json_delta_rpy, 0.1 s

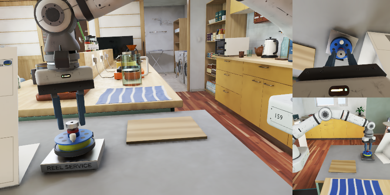R 768 1 94, 0 0 -100, 97 24 0, 35. Base. Camera 685 478 255, -19 -95 -24, -98 20 -5

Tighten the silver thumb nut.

{"arm": {"rotation": {"roll": 0.0, "pitch": 0.0, "yaw": 11.1}}}
